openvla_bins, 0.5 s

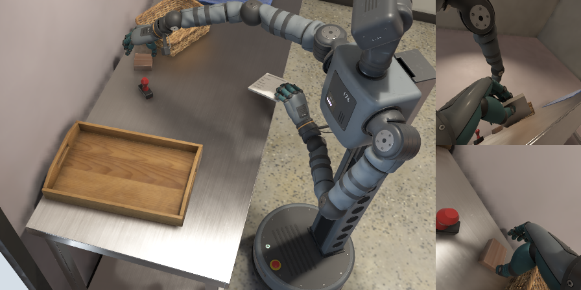R -272 -330 1705, -13 35 93, -99 -8 -11, 75, tips 15 6 125, 21 99 126, 4 93 125, -13 97 121, -28 97 106. L 228 -186 1613, -44 -52 73, 16 76 64, 3, tips 17 -37 124, 24 -55 126, 5 -55 125, -12 -55 121, -27 -52 109. Camera 1252, 5 -60 -80

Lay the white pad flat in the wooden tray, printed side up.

128 128 128 128 128 128 224 128 130 128 128 129 128 128 127 128 128 128 128 128 128 128 128 128 128 127 128 128 0 126 128 128 128 128 128 128 128 128 128 128 128 129 129 128
